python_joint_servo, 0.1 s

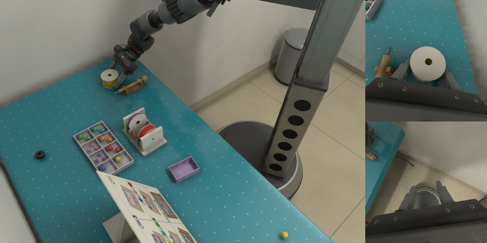R joints 86 -15 -144 137 -79 -55 63, 334 -124 979, 42 6 -91, 15 -99 0, 50. L joints 50 -10 -101 9 -31 -48 -26, 639 230 797, 46 58 -67, 78 -62 0, 71. Torso joints 918. Base. Camera 24 1030 1692, 23 -59 -77, -94 -35 0
right.servo_j([1.509, -0.269, -2.517, 2.399, -1.379, -0.956, 1.100])
right.gripper.move(0.050)
left.servo_j([0.865, -0.170, -1.770, 0.152, -0.545, -0.842, -0.457])
left.gripper.move(0.071)
torso.move(0.918)
base.move(0.000, 0.000, 0.000)

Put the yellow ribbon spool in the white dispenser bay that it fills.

right.servo_j([1.509, -0.268, -2.516, 2.399, -1.378, -0.956, 1.099])
left.servo_j([0.887, -0.160, -1.821, 0.199, -0.627, -0.837, -0.360])
left.gripper.move(0.061)
